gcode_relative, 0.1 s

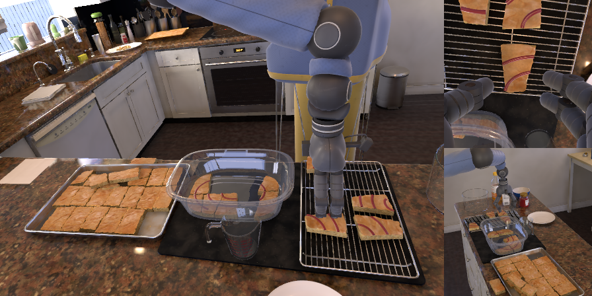R 728 197 120, 3 3 -100, 94 33 4, 60, tips 0 -42 176, 15 40 178, -15 41 178. Base. Camera 1229 298 615, -67 -49 -55, -50 85 -15

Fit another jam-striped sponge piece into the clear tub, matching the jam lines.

G91 G1 X-0.2 Y2.5 Z-12.1 A-0.5 B0.7 C-2.7 S60.6
